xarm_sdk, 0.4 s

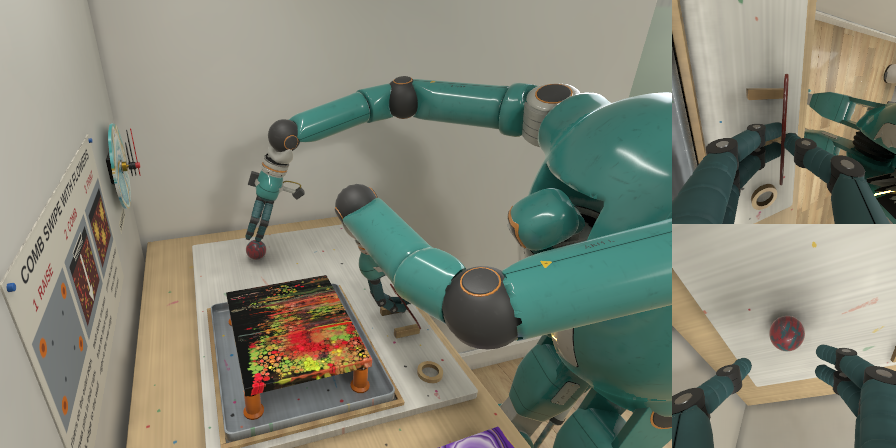R 649 -355 101, 34 -1 -94, 0 100 -1, 66, tips 0 -43 146, 12 41 146, -12 40 147. L 355 -70 76, -41 -7 -91, -89 -17 42, 0, tips 0 7 144, 12 -8 146, -12 -8 146. Base. Camera 558 630 613, -9 -88 -46, -99 10 1
right.set_servo_cartesian([648.8, -355.4, 100.9, -179.4, 19.9, 180.0])
right.set_gripper_position(445)
right.move_thumb(0.0, -42.6, 145.6)
right.move_index(11.5, 40.8, 146.4)
right.move_middle(-11.5, 40.3, 146.5)
left.set_servo_cartesian([354.9, -70.4, 76.2, 155.2, 0.3, -79.6])
left.set_gripper_position(0)
left.move_thumb(0.0, 7.2, 144.4)
left.move_index(11.5, -8.0, 146.2)
left.move_middle(-11.5, -7.9, 146.1)
base.move(0.0, 0.0, 0.0)

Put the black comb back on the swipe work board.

right.set_servo_cartesian([648.8, -355.4, 100.5, -179.4, 19.9, 180.0])
right.set_gripper_position(448)
right.move_thumb(0.0, -42.4, 145.6)
right.move_index(11.5, 41.1, 146.4)
right.move_middle(-11.5, 40.7, 146.6)
left.set_servo_cartesian([357.9, -73.0, 65.4, 158.4, -0.2, -79.6])
left.set_gripper_position(3)
left.move_thumb(0.0, -2.8, 139.4)
left.move_index(11.5, 1.5, 141.7)
left.move_middle(-11.5, 1.1, 142.1)
